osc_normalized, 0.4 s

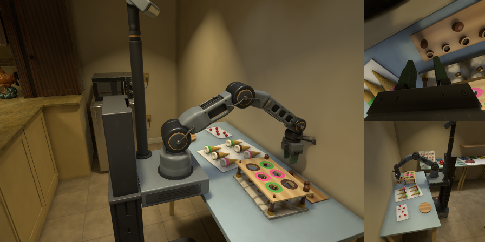R 643 -59 964, 8 -3 -100, -24 -97 1, 38. Base. Camera -158 -756 1522, 29 88 -37, 95 -31 1

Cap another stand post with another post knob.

[0.103, -0.048, -0.243, 0.027, 0.109, 0.109, 0.20, 0.000, 0.000, 0.000]
